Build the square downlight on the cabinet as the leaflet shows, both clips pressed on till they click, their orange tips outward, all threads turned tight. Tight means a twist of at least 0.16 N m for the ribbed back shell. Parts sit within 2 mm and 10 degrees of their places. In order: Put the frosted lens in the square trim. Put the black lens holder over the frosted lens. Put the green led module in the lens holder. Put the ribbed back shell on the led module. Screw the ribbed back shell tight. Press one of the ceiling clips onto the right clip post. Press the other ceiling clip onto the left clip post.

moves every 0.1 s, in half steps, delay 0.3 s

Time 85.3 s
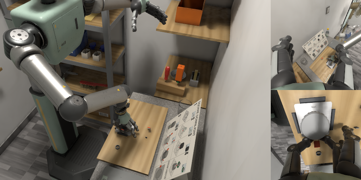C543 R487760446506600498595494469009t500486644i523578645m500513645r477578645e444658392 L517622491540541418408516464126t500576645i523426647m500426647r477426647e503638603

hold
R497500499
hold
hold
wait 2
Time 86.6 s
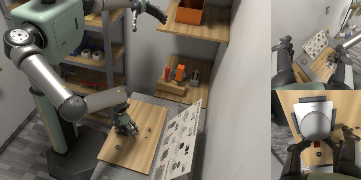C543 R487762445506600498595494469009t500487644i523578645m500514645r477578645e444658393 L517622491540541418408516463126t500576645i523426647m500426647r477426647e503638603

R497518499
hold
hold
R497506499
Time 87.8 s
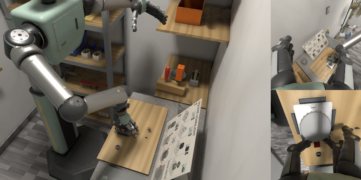C543 R487761446506600498595494470009t500487643i523578645m500514645r477578645e444659392 L517622491540541418408516463126t500576645i523426647m500426647r477426647e503638603

R497502499
R497506499
R497508499
R497506499
hold
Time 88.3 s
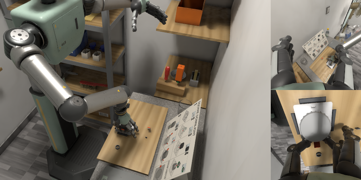C543 R487762446506600498595494469009t500487644i523578645m500514645r477578645e444659393 L517622491540541418408516463126t500576645i523426647m500426647r477426647e503638603

R497500499
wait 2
Rt500512495m500481492
Rt500499500m500499500
Rm500501500
hold
Rt500500499
Rt500499500m500500499
Rt500497500m500502500
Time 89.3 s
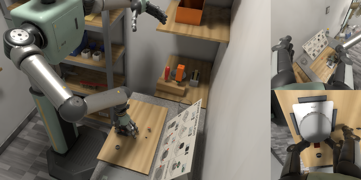C543 R487763446506600498595494469013t500485644i523578645m500516646r477578645e444659393 L517622491540541418408516463126t500576645i523426647m500426647r477426647e503638603

Rt500497500m500503500
Rt500497500
Ri500508496r500508496
Rt500498501i500514492r500514492
Rt500498501i500516491m500501501r500514492
Rt500498501i500515490r500513492
Ri500512491r500511492
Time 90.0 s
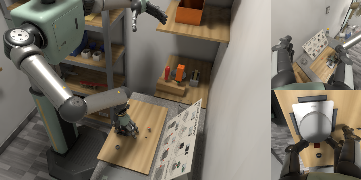C543 R487763445506600498595494469020t500481644i523581644m500519646r477582644e444660393 L517622491540541418408516463126t500576645i523426647m500426647r477426647e503638603

Ri500508493r500508494
R498490501t500496500m500503500
R498474501t500495500i500503497m500504500r500504496
R500454500
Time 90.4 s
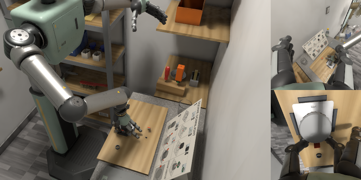C543 R487763445506600498595494469022t500480645i523597634m500520647r477596635e444660393 L517622491540541418408516463126t500576645i523426647m500426647r477426647e503638603

R504436499r500504496e512462492
R524436502r500503498
R556450508
R581464515r500504496
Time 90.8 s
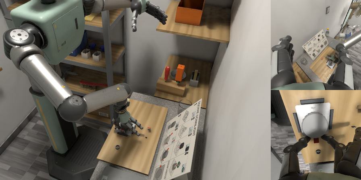C543 R488756446506600498595494469030t500475645i523602629m500523647r477599633e444657392 L517622491540541418408516464126t500576645i523426647m500426647r477426647e503638603

R594472516r500502498
R594480516500498500500
R594484516
R583492514
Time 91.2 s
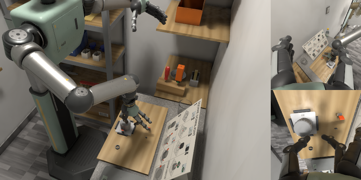C543 R501746448506600498595494469031t500475645i523602629m500524647r477602630e450650396 L517622491540541418408516463126t500576645i523426647m500426647r477426647e503638603

R567504511
R544514506
R518520502
R499518498
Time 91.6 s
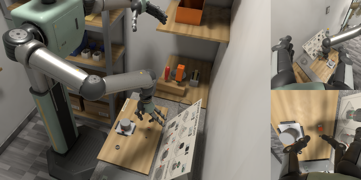C543 R521744451505600498595495470031t500475645i523602629m500524647r477602629e460648410 L517622491540541418408516463126t500576645i523426647m500426647r477426647e503638603

hold
R497500497
hold
hold
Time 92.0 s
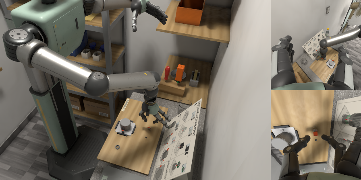C543 R525748452505600498595494470031t500475645i523602629m500524647r477602629e463649417 L517622491540541418408516463126t500576645i523426647m500426647r477426647e503638603

hold
hold
hold
R497512499e501502508
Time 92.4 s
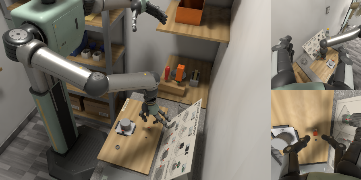C543 R525748452506600498595494470031t500475645i523602629m500524647r477602629e463650416 L517622491540541418408516463126t500576645i523426647m500426647r477426647e503638603

R497526499e503508514
R497536499
R496540501
R496540499
R497538499
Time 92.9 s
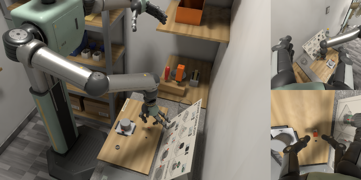C543 R525751452506600498595494470031t500475645i523602629m500524647r477602629e463650417 L517622491540541418408516463126t500576645i523426647m500426647r477426647e503638603

R497528499
R496520499
R497510499
hold
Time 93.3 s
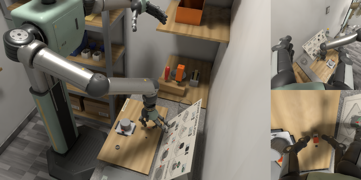C543 R525760452505600498595494470031t500475645i523602629m500524647r477602629e463655421 L517622491540541418408516463126t500576645i523426647m500426647r477426647e503638603

hold
hold
hold
Rt500503500m500496500
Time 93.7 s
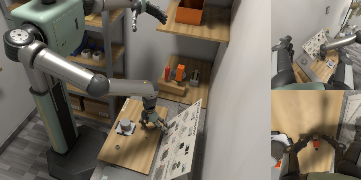C543 R525763452506600498595494470031t500475645i523602629m500524647r477602629e462657423 L517622491540541418408516463126t500576645i523426647m500426647r477426647e503638603

Rt500505500m500495500
Rm500495500
Rt500504500m500495500
Rt500504500m500495500
Rt500504500m500495500
Rt500504500m500494500
